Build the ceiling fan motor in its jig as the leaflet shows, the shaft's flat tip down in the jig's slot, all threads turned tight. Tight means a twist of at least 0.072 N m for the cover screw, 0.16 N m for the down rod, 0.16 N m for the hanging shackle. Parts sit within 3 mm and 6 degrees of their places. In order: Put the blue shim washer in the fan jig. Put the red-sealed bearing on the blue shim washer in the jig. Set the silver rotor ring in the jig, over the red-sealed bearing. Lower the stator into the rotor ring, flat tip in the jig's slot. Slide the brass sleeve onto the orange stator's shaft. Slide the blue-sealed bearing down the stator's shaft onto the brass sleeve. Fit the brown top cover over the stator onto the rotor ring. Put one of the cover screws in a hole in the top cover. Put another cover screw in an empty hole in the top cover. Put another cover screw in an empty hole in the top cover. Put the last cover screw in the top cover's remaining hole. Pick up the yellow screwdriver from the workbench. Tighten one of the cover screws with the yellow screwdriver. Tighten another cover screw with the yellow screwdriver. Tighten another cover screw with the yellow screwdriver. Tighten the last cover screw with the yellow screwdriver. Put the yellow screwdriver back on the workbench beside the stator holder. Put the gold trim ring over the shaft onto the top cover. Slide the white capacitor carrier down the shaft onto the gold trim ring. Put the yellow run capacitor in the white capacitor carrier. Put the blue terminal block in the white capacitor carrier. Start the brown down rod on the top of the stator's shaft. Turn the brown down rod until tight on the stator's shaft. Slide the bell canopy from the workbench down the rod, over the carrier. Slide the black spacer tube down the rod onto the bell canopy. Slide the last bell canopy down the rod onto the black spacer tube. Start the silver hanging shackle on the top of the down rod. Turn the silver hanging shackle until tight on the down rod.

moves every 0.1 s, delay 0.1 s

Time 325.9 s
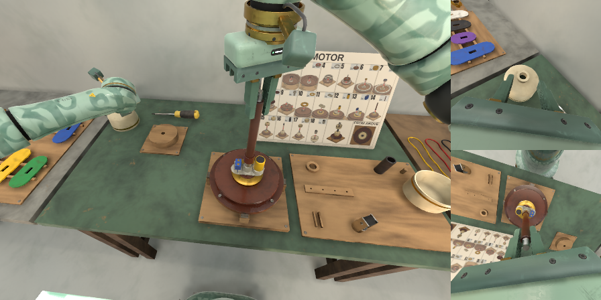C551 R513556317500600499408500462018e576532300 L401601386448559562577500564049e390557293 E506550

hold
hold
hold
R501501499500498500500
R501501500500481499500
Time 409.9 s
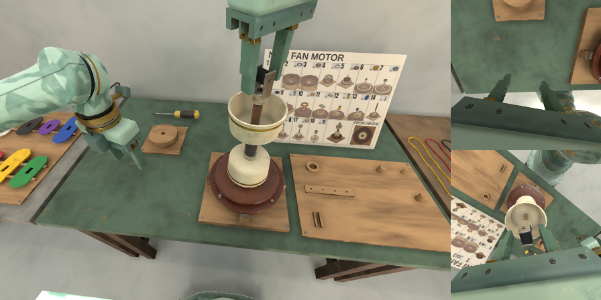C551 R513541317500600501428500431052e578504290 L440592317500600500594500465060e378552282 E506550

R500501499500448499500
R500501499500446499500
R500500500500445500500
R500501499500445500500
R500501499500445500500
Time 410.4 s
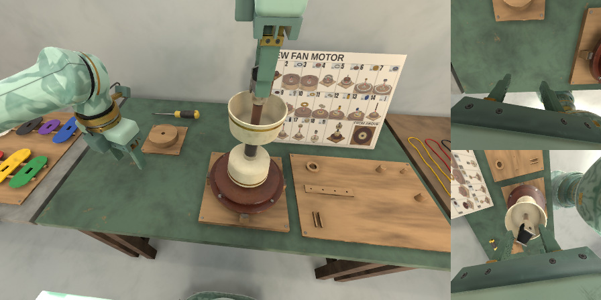C551 R513541317499600500513500401052e578501289 L440592317500600500594500465060e379552282 E506550

R500501499501446499500
R500501500501446499500
R500501500500446499500
R500501499500445500500
R500500499500445500500
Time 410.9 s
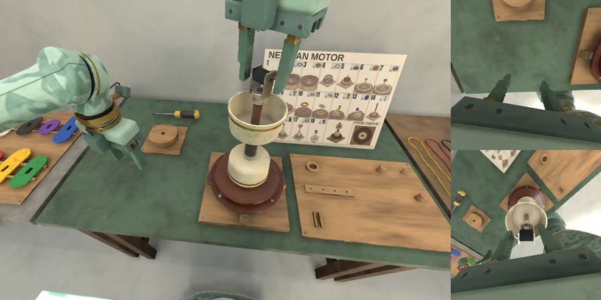C551 R513541317500600499589500455052e578499287 L440592317500600500594500465060e378552282 E506550

R501500499500446500500
R500501499500446499500
R500501500500445499500
R500501500500449500460
R500501499500467500460
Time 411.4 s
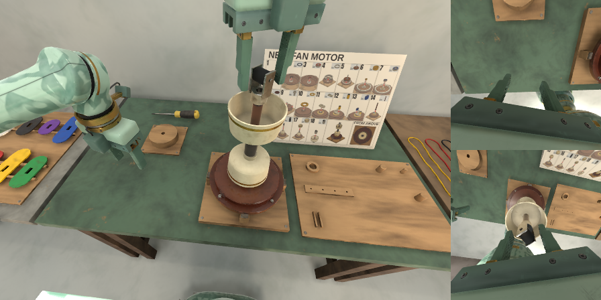C551 R513541317500600499591500541052e577497286 L440592317500600500594500465060e378552282 E506550

R500501499500487500460
R500501499500498500478
R500501499500504500500
R500501499500524500500
R500501499500545501500
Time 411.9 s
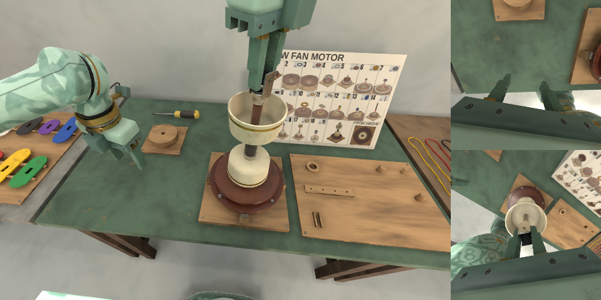C551 R513541317500600499577500564021e577497286 L440592317500600500594500465060e378552282 E506550

R500501499500556501500
R500501499500558501500
R500501500500558501500
R500501500500558501500
R499501500500558501500e501507504
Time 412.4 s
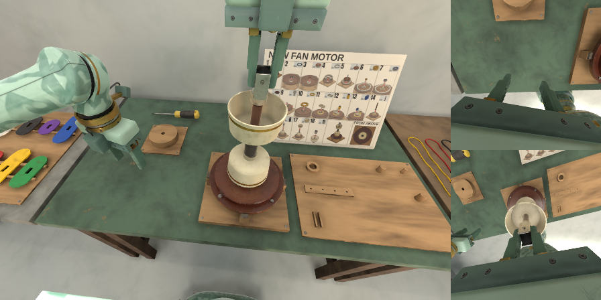C551 R513541317500600499597500477021e578498287 L440592317500600500594500465060e378552282 E506550

R499501499501558501500
R500501499501558501500
R500501500501558501500
R500501500500559501500
R500501500500559501500
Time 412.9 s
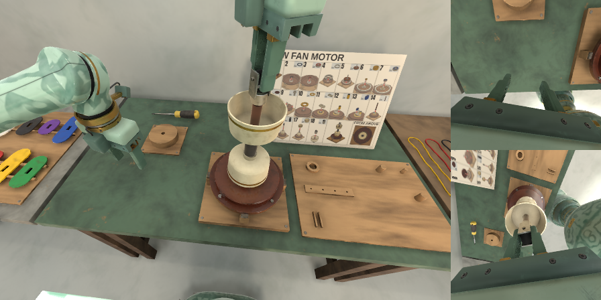C551 R513541317500600500519500402021e578501289 L440592317500600500594500465060e378552282 E506550

R500501500500558501500
R499501499501556501500
R499501499501547501500
R499501500501537501500
R500501500500531501500e499517509
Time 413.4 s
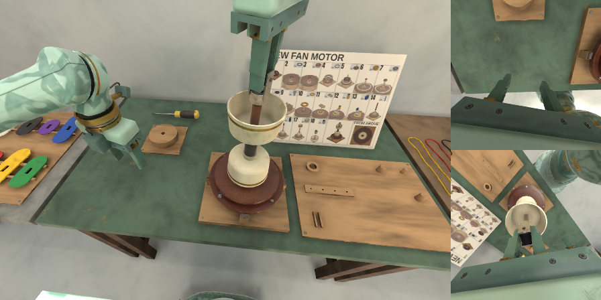C551 R513541317500600500436500423021e578503290 L440592317500600500594500465060e378552282 E506550

R500501500500527501500e495536518
R500501500500517501500
Re498514506
hold
hold
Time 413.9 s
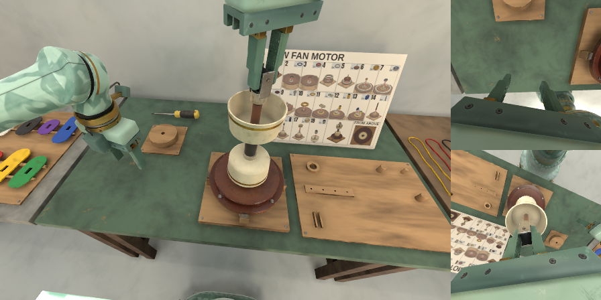C551 R513541317500600500412500452021e576513295 L440592317500600500594500465060e378552282 E506550

hold
R499501499500500501531
hold
hold
hold
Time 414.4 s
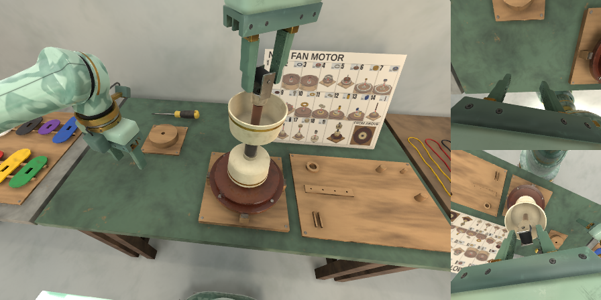C551 R513541317500600500412500452052e576514295 L440592317500600500594500465060e378552282 E506550

R501501500500495500500
R500501500500475500500
R500501499500456499500
R500500499500446499500
R500500499500445500500
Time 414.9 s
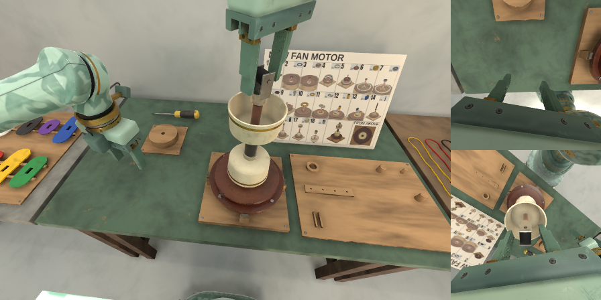C551 R513542317500600500440500420052e577511294 L440592317500600500594500465060e378552282 E506550

R501501499500445500500
R501501499500444500500
R500500500501444500500
R500500500501445500500
R500501499500445499500
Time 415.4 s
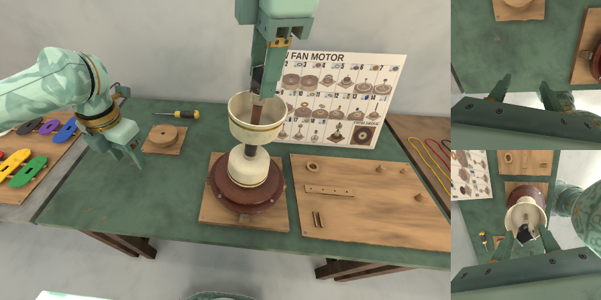C551 R513541317499600500535500406052e578506291 L440592317500600500594500465060e378552282 E506550

R500501499500444499500
R500501500500444500500e499495498
R500500499500445500500
R500501499501445500500
R500501499501445500500
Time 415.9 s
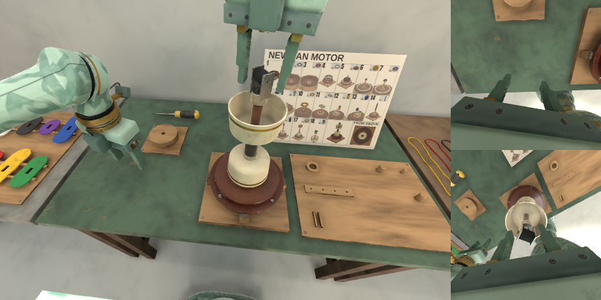C551 R513542317500600499595500469052e578504290 L440592317500600500594500465060e378552282 E506550

R500501500500444499500
R500501500500444499500
R500501499500444500500
R500500499500445500500
R500500499500445500500
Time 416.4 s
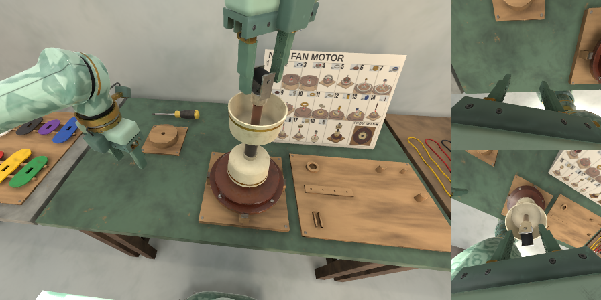C551 R513542317500600499571500571052e578500288 L440592317500600500594500465060e379552282 E506550

R500501500501444499500
R500501499500444499500
R500501499500444500500
R500501499500445500500
R501501499500445500500
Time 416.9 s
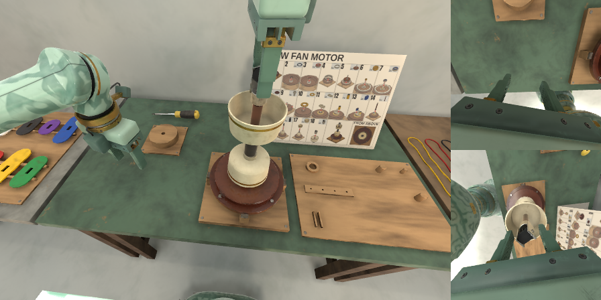C551 R513542317500600500488500599052e578498287 L440592317500600500594500465060e379552282 E506550

R500500500500445499500
R500500500500445499500
R500501499500444499500
R501501499500444500500
R500501500500445500500
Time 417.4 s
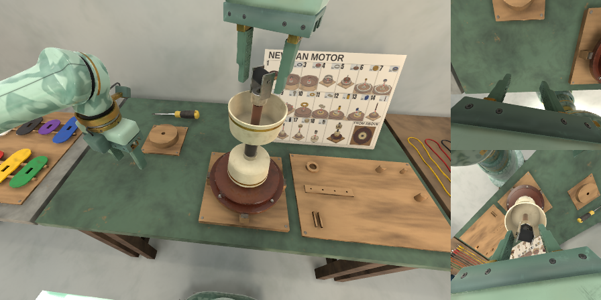C551 R513542317501600500410500544052e577496286 L440592317500600500594500465060e379552282 E506550

R500501500500450500500
R500501499500469499500
R500500499500488500500
hold
R500501500500500500460
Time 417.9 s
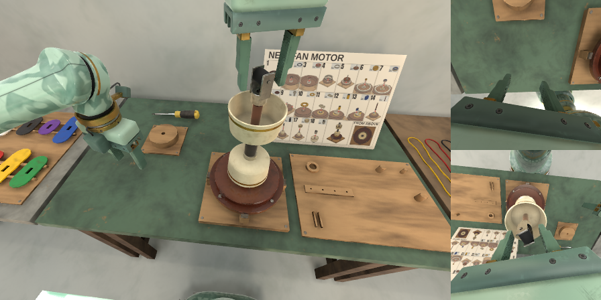C551 R513542317500600500403500477052e578495285 L440592317500600500594500465060e379552282 E506550

R500501499500501500460
R500501499500501500460
hold
R500501499500505500500
R500501499500524500500e500503502
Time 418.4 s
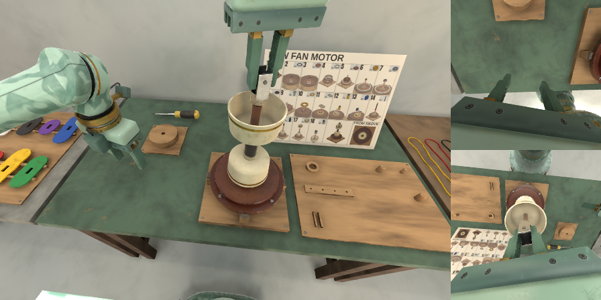C551 R513542317500600500402500479021e578495285 L440592317500600500594500465060e378552282 E506550

R500501500500544500500
R500501500500554500500
R500501499500556501500
R500501499500556501500
R500501499500556501500
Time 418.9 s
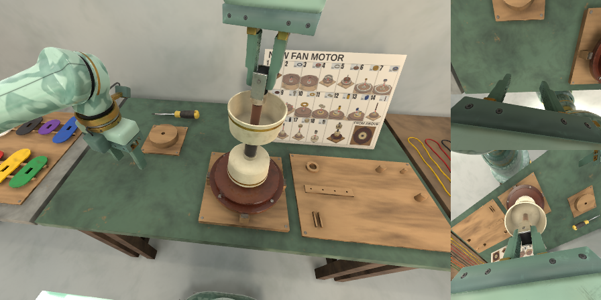C551 R513542317501600500412500548021e578497286 L440592317500600500594500465060e378552282 E506550

R500501499500556501500
R500501499500556501500
R500501500500556501500
R499501500500556501500
R499501499501556501500
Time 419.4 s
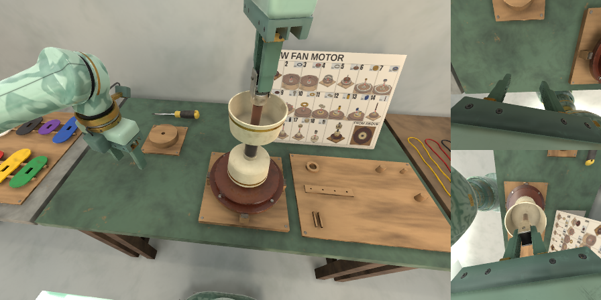C551 R513542317501600499494501600021e577498287 L440592317500600500594500465060e378552282 E506550

R499501499501556501500e501507504
R500501500501556502500
R500501500501556502500
R500501500500556501500
R499501499500556501500
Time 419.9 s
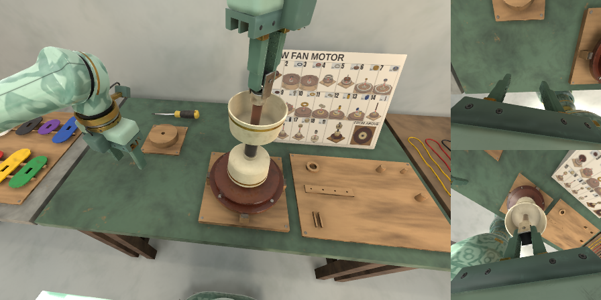C551 R513541317500600499581500558021e578500289 L440592317500600500594500465060e378552282 E506550

R499501499500556501500
R500501499500556501500
R500501499500556501500
R500501499500556501500
R499501500500556501500e500510505
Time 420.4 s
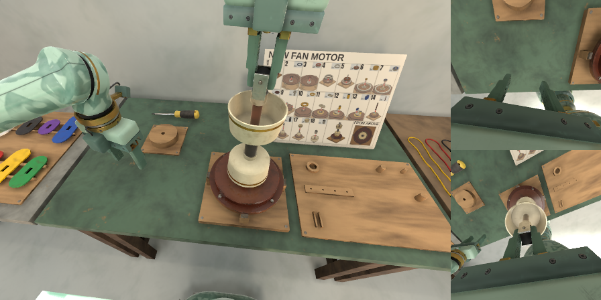C551 R513541317500600499593500463021e578503290 L440592317500600500594500465060e378552282 E506550

R499501500501555501500
R500501500501556501500
R500501499501556501500
R500501500501556501500
R499501500500556501500
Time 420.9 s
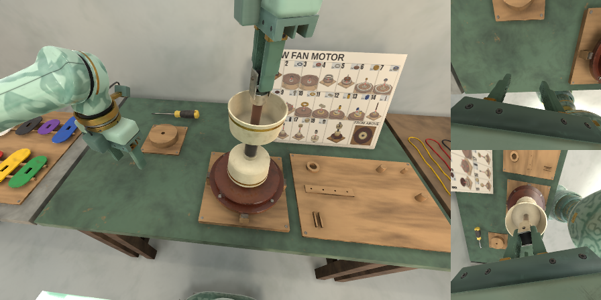C551 R513541317500600500509500400021e578508292 L440592317500600500594500465060e378552282 E506550

R499501500500556501500
R500501499501556501500
R500501499501555501500
R500501500501550501500e497517508
R500501500500532501500
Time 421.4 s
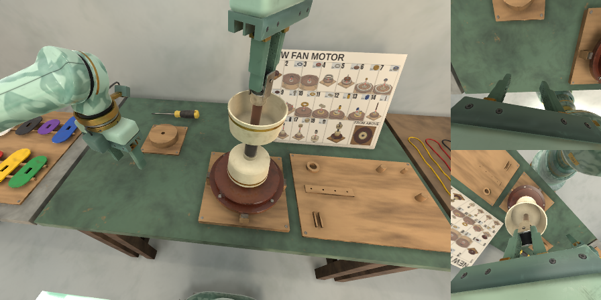C551 R513541317500600500427501432021e577511294 L440592317500600500594500465060e378552282 E506550

R499501499500513501500
R499501499
hold
R500501500500500501531
hold
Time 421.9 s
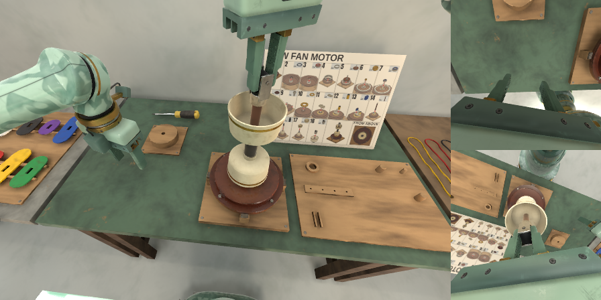C551 R513542317501600500411501455021e576515296 L440592317500600500594500465060e378552282 E506550

hold
hold
R500501499500496500500
R500501499500477500500
R500501500500457500500
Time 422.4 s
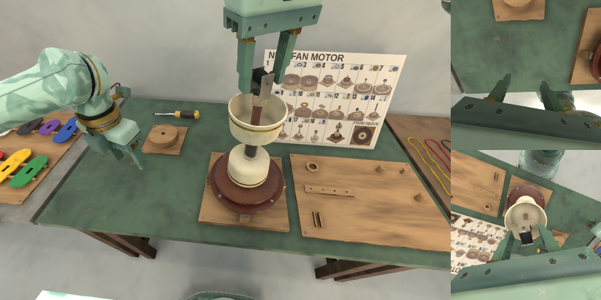C551 R513542317500600500411500454052e576515296 L440592317500600500594500465060e378552282 E506550

R500501500500447500500
R500501499500445500500
R500500499500445500500
R500500499501445499500
R500500500501445499500e501492496
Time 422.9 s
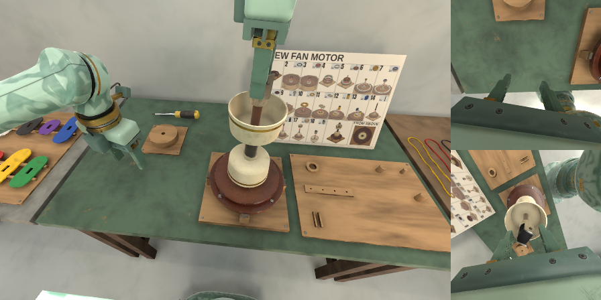C551 R513542317499600500490500401052e578509293 L440592317500600500594500465060e378552282 E506550

R500501499500444500500
R500501500500444500500
R501501500500445500500
R500501499500445499500
R500500499500444499500
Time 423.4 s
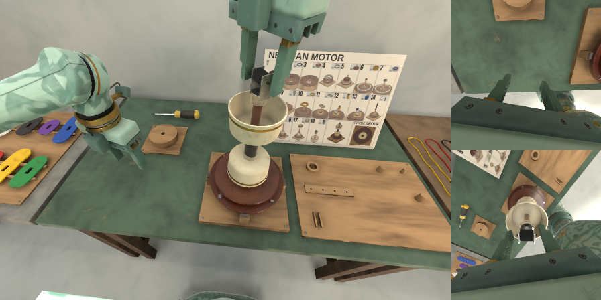C551 R513542317499600500572500430052e578506292 L440592317500600500594500465060e378552282 E506550

R500501499501444500500
R500501499500445500500
R500501499500445500500
R500500500500444500500
R500500499500444500500
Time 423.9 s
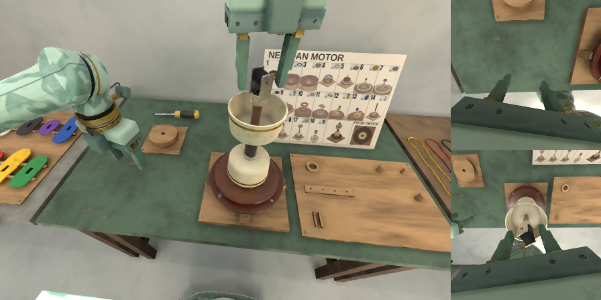C551 R513542317500600499597500523052e578502290 L440592317500600500594500465060e378552282 E506550

R500501499501444499500e499496498
R500501499501445499500
R500501499500445500500
R500500500500444500500
R501501500500444500500
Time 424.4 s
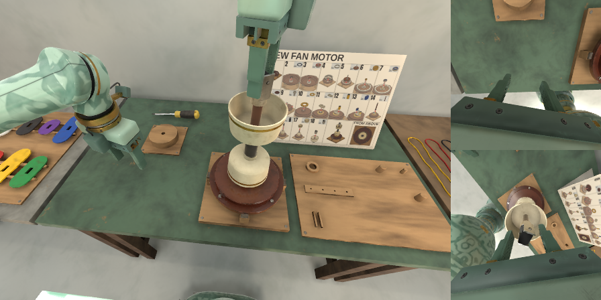C551 R513542317500600500524500597052e578499288 L440592317500600500594500465060e379552282 E506550

R501501499500445499500
R500501499500445499500
R500501499500444499500
R500501499500444500500
R500500500500445500500
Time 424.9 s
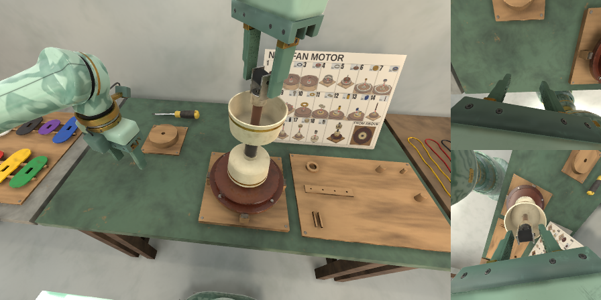C551 R513542317501600500438500579052e578498287 L440592317500600500594500465060e379552282 E506550

R500500500500445499500
R500501499500445499500
R500501499500448500500
R500501499500466500500
hold
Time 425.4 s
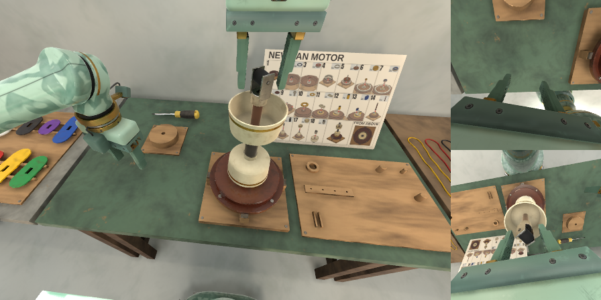C551 R513542317500600500400500493052e578496286 L440592317500600500594500465060e379552282 E506550

R500501499
R500501500500500500460
R500501500500500500460
R500501499500500500466
hold
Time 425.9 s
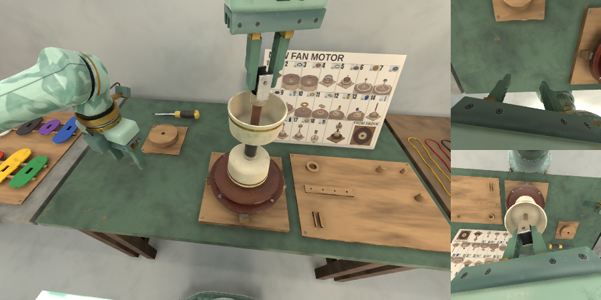C551 R513542317500600500402500481021e578496286 L440592317500600500594500465060e378552282 E506550

R500501499500504500500
R500501500500522500500
R500501500500543500500
R500501499500554501500e500504503
R500501499500556501500
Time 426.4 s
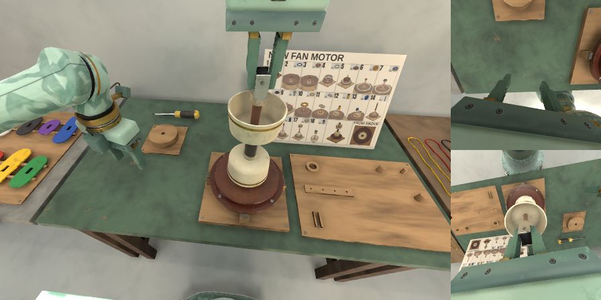C551 R513542317501600500402500522021e578497286 L440592317500600500594500465060e378552282 E506550

R500501499500556501500
R500501500500556501500
R500501500500556501500
R500501499500556501500
R500501499501555501500
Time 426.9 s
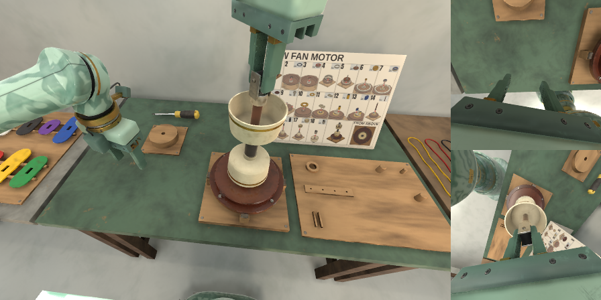C551 R513542317501600500457501590021e577498287 L440592317500600500594500465060e378552282 E506550

R499501499501555501500
R499501500501556502500e501507504
R500501500501557502500
R500501500500556501500
R500501500500556501500
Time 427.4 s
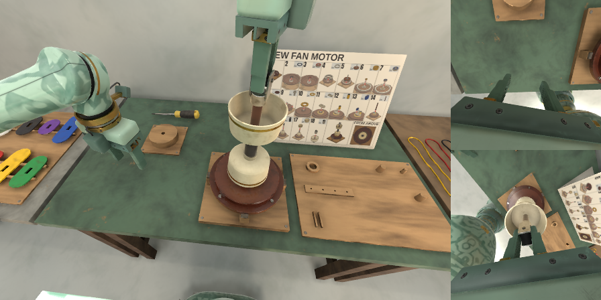C551 R513542317501600500553500585021e578500288 L440592317500600500594500465060e378552282 E506550

R499501499501556501500
R500501499501556501500
R500501500500556501500
R500501500500556501500e501508504
R499501499501556501500
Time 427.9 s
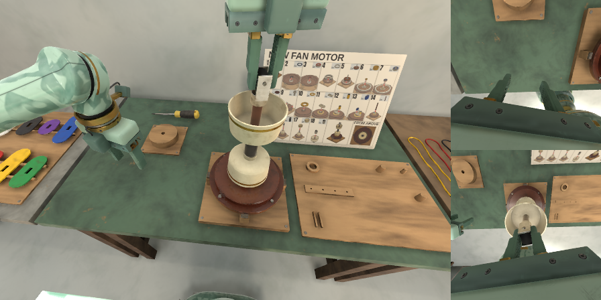C551 R513542317500600499600500501021e578502290 L440592317500600500594500465060e378552282 E506550

R499501499501556501500
R500501500500556501500
R500501500500556501500
R499501500501556501500
R499501499501556501500e500511505
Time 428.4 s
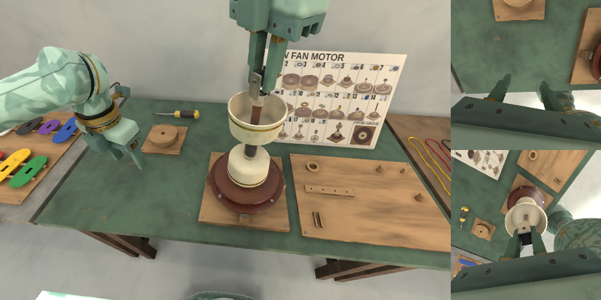C551 R513542317500600499554499416021e578506292 L440592317500600500594500465060e378552282 E506550

R500501499501556501500
R500501500500556501500
R500501500500556501500
R499501500501555501500
R499501499501554501500
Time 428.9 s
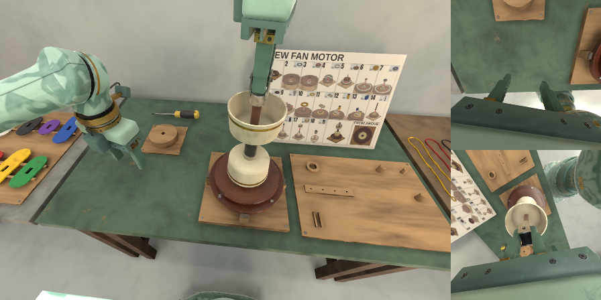C551 R513542317500600500449500414021e577512294 L440592317500600500594500465060e378552282 E506550

R500501500501551501500e497514507
R500501500500535501500
R500501500500515501500
hold
hold
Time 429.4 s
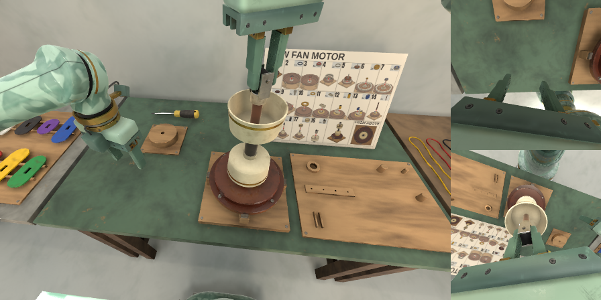C551 R513541317501600500409501458021e576515296 L440591317500600500594500465060e378552282 E506550

hold
hold
R499501500500500501531
hold
hold
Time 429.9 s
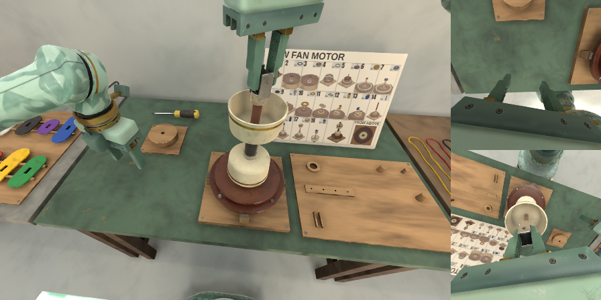C551 R513541317500600500409500458044e576515296 L440591317500600500594500465060e378552282 E506550

hold
R501501499500491500500
R500501499500471500500e502496499
R500501499501453500500
R500501499500446500500
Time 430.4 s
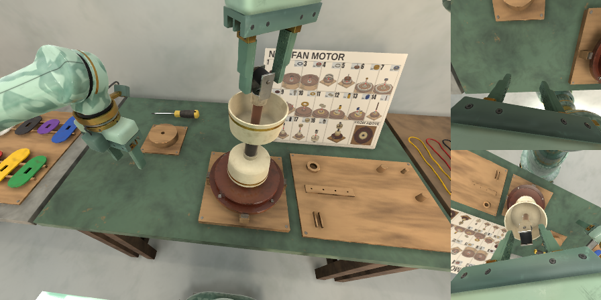C551 R513542317500600500418500443052e576515296 L440592317500600500594500465060e378552282 E506550

R500500500500445499500
R500500500500445499500
R500500499501444500500
R501501499500444500500e502494497
R501501499500445500500
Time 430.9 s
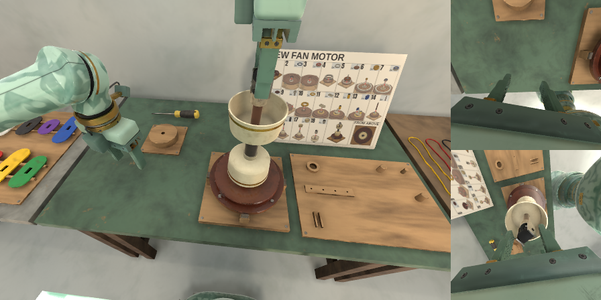C551 R513542317500600500503500400052e578510293 L440592317500600500594500465060e379552282 E506550

R500501499500445500500
R499500499501445500500
R500500499501444499500
R500501500500444499500
R500501500500445499500
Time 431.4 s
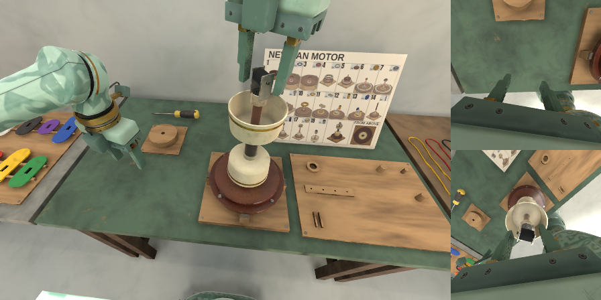C551 R513542317500600500590500457052e578505291 L440592317500600500594500465060e378552282 E506550

R500501499500445500500
R500500499500444500500
R500501499500444500500
R500501499500445500500
R500501499500445499500
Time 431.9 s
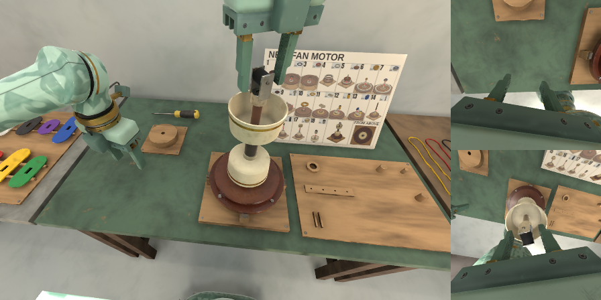C551 R513542317500600499590500544052e578502289 L440592317500600500594500465060e378552282 E506550

R500500500501444500500
R500500499500444500500
R501501499500445500500e500499500
R501501500500445499500
R500501500500444499500
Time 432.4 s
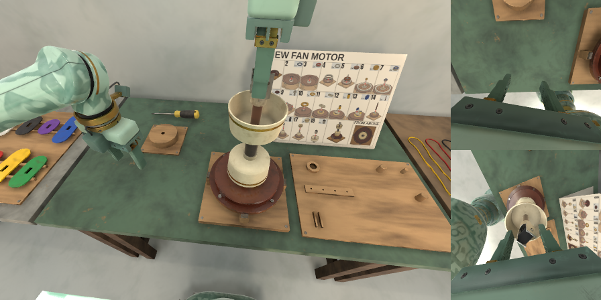C551 R513542317500600500501500600052e578500288 L440592317500600500594500465060e378552282 E506550

R500501499500444500500
R500501499500444500500
R500501499500445500500
R500501499500445499500
R500501499500445499500
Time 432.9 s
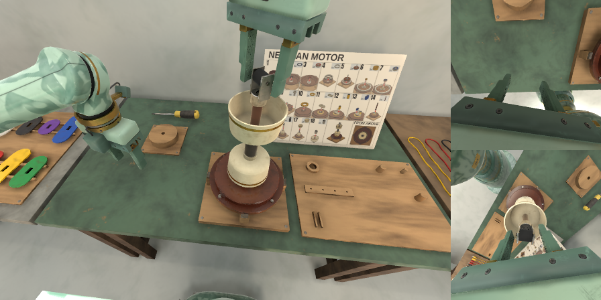C551 R513542317500600500422500563052e578498287 L440592317500600500594500465060e378552282 E506550

R500500499500444500500
R500500499500452500500
R500501499500473500500
R500501500
hold
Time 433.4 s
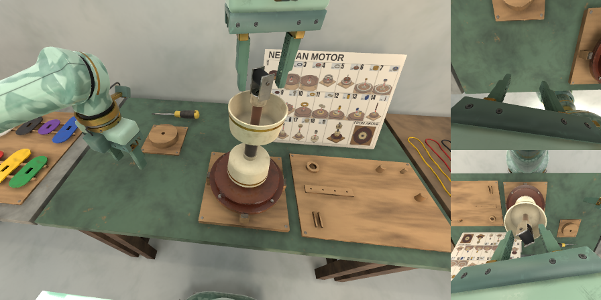C551 R513542317500600500401500485052e578497286 L440592317500600500594500465060e378552282 E506550

R500501500500501500496
R500501499
R500501499500500500496
R500501499501500500496
R500501499501500500496
